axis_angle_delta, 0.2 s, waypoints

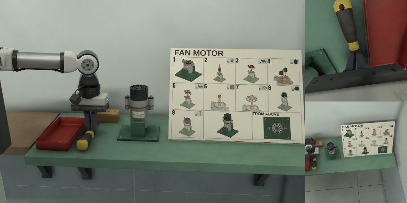R 680 -172 18, -1 0 -100, 3 100 0, 5. Camera -285 -422 472, 94 5 -34, 6 -100 0

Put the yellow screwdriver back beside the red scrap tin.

position: -0.8 -1.0 0.0; rotation: -0.04 0.06 1.00 0.8; gripper: 0.6
